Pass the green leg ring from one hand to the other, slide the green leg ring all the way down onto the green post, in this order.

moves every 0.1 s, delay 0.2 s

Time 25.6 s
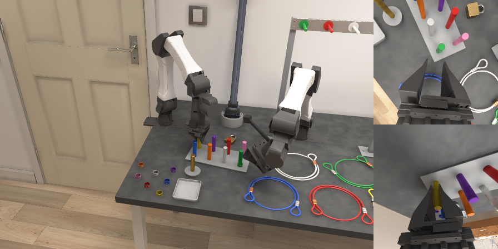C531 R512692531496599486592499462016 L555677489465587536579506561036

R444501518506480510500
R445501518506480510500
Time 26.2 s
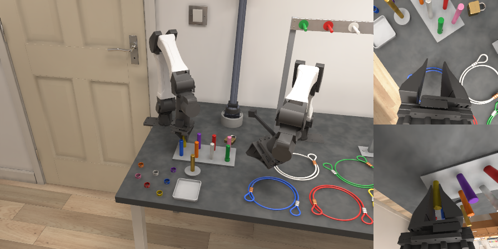C531 R496692533497599485597500477016 L556673486464587533579510560036

R452499515505482508500
R458500515505484508500
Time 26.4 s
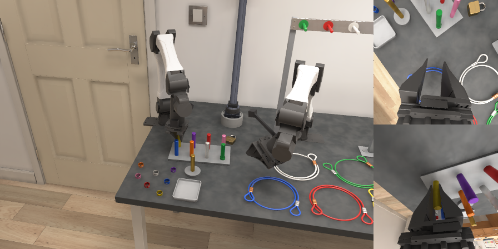C531 R490692533498599485598500482016 L556673486464587533579510560036

R468500513
R478500510504490507500
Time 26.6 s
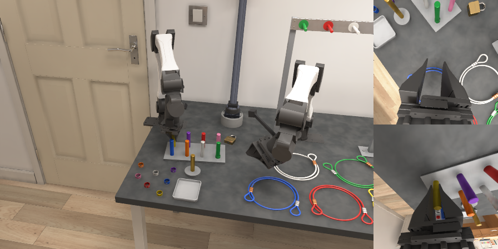C531 R485692534498599485599500486016 L556673486464587533579510560036

R490499506502494504500
R498499502501498501500
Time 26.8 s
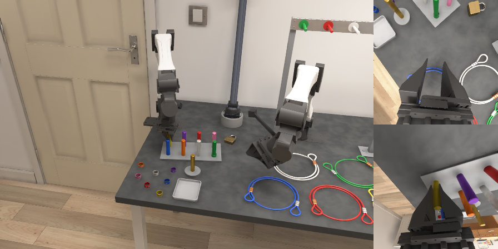C531 R482692534499599485599500489016 L556673486464587533579510560036

R500499501500500500500
hold
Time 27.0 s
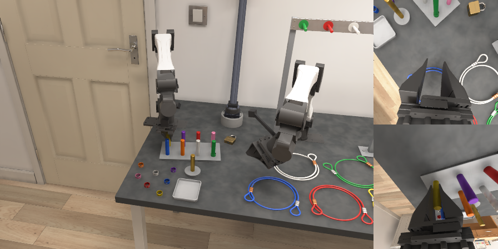C531 R482692534500599484600499490016 L556673486464587533579510560036

hold
R499499502501500500520
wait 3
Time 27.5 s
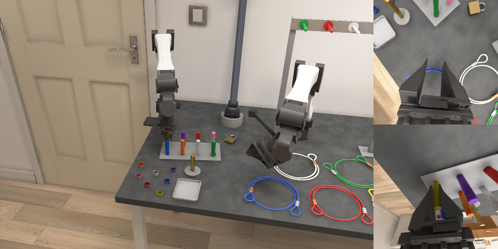C531 R482692534500599484599499490029 L556673486464587533579510560036

hold
hold
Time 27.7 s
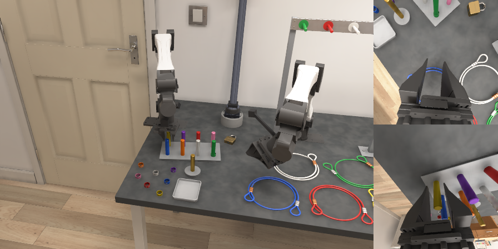C531 R482692534500599485599499490036 L556673486464587533579510560036

hold
R499495501
R499488501
R500475501
R500461502
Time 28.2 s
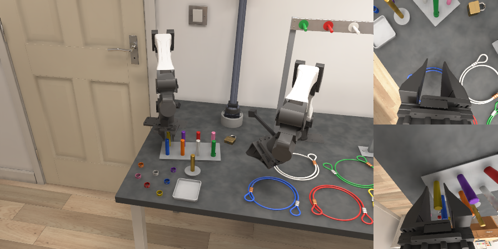C531 R482692534500599485599499490036 L556673486464587533579510560036

R500449505
R499443509
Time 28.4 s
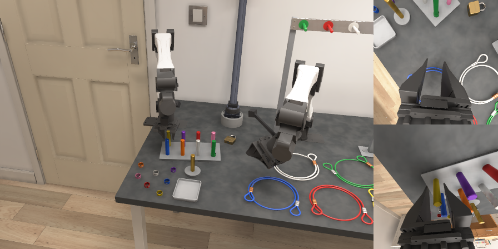C531 R482688532500599483599498490036 L556673486464587533579510560036

R498449513
R498459516
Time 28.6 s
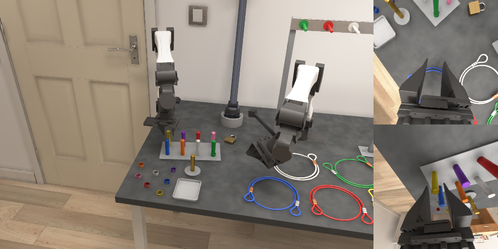C531 R483680530500598480600498490036 L556673486464587533579510560036

R498474517
hold
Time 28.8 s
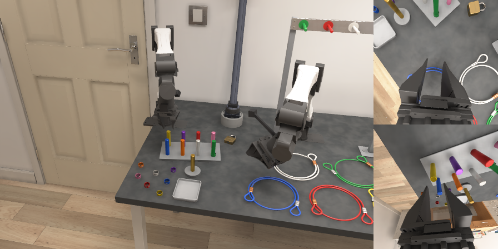C531 R483672530500598479599498490036 L556673486464587533579510560036

hold
R499498508
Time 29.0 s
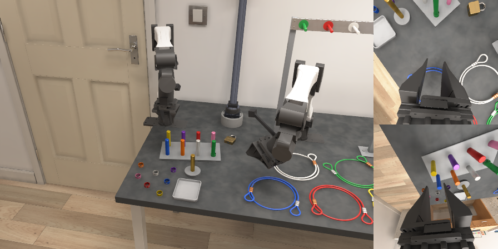C531 R482668532500598481600498490036 L556673486464587533579510560036

hold
hold
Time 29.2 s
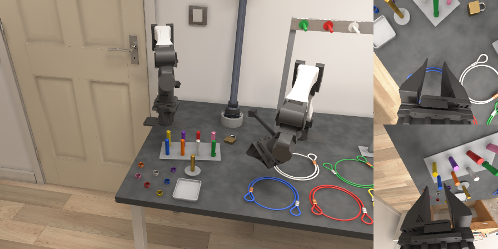C531 R482667533500599484600499490036 L556673486464587533579510560036

hold
hold
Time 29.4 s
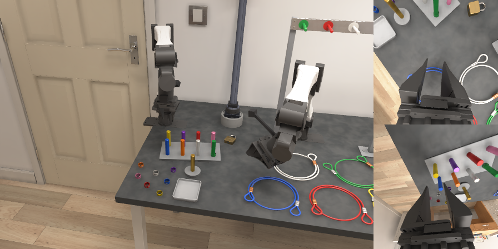C531 R482667534500599484600499490036 L556673486464587533579510560036

hold
hold
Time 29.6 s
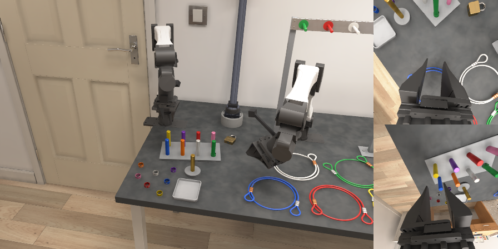C531 R482667534500599484600499490036 L556673486464587533579510560036

hold
hold
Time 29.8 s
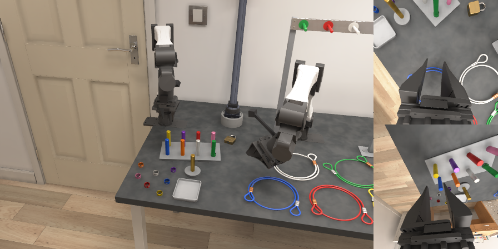C531 R482667534500599484600499490036 L556673486464587533579510560036

hold
hold
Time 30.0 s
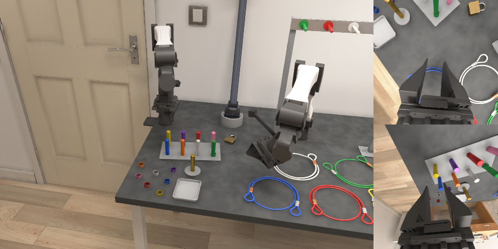C531 R482667534500599484600499490036 L556673486464587533579510560036

done
